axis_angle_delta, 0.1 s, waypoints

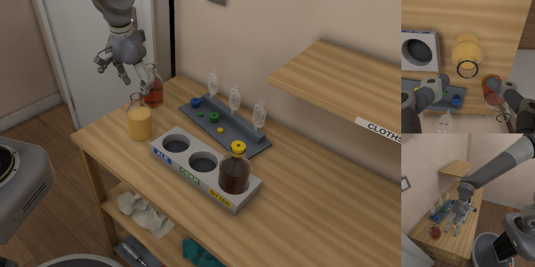R 503 -131 206, 13 -3 -99, 43 90 3, 57, tips 0 -41 176, 30 124 157, 0 39 178, -30 125 157. Base. Camera -238 -528 754, 72 18 -67, 27 -96 3

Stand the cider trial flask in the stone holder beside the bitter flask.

position: -0.1 0.1 -1.6; gripper: 5.8; thumb: 0.0 0.0 0.0; index: 0.0 0.0 0.0; middle: 0.0 0.0 0.0; ring: 0.0 -0.1 0.0
base: 0.0 0.0 0.0
